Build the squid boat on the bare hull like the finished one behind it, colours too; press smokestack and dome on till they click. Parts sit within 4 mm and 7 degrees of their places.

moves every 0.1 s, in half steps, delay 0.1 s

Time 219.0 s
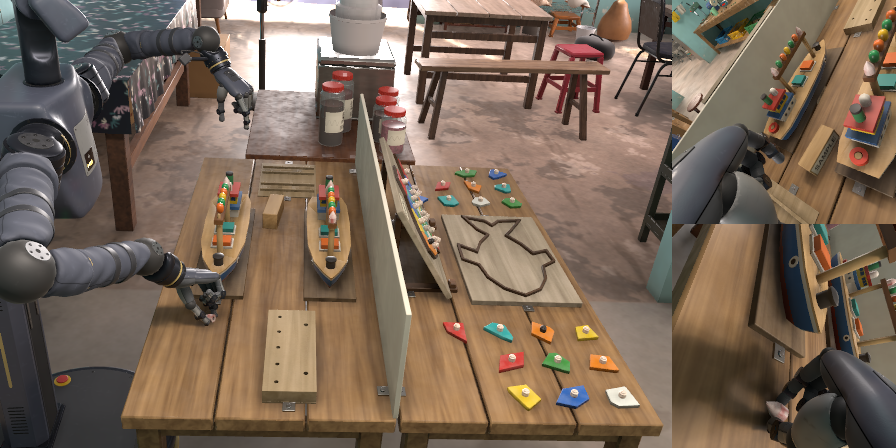C529 R448722552538591482543500590004t515534624i515563626m506543574r490540566l479539560e393644470 L445665693500600500417500556047t515496624i515411625m507457574r490460566l479461559e357634743

Rt501511496i502488496m500500497r500500497l500500497
Rt501516495i502486495l501500497
Rt501513496i502488496m500500497r500500497
Rt501511497i502489496m500500497r500500497l501501498
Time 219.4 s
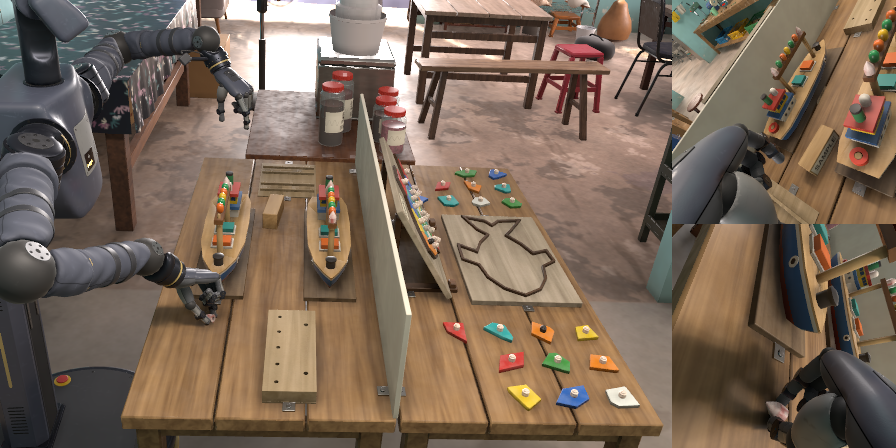C529 R448722552538591482543500590002t515536624i516561625m506544571r490540563l479539557e393644470 L445665692500600500417500556047t515496624i515411625m507457574r490460566l479461559e357634743

Rt501505498i501494498m500500497l501500498
Rm500500497r500500497l500500498
Ri500495498m500500497l500500498
Rt500506499m500500497r500501497l500501498
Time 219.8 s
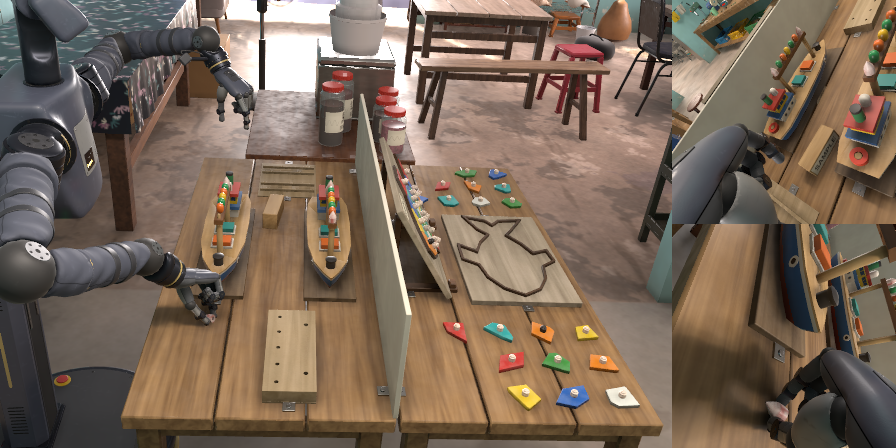C529 R448722552538591482543500590003t516535624i516561625m506544568r490540561l479540555e393644470 L445665692500600500417500556047t515496624i515411625m507457574r490460566l479461559e357634743

Rm500500497
hold
hold
R500490500i501494498m500501500r499501499l500501499
